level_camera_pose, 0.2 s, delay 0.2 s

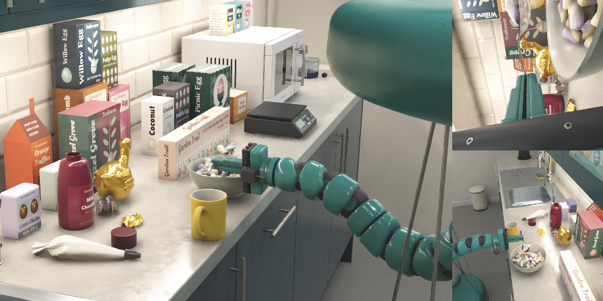R -10 527 1657, -91 -1 41, 5 99 14, 2. Camera 642, 1 29 96, 100 -2 0
R497632664409499541505599514002

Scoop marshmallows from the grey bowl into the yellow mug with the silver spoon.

R497632664409499541505599514000
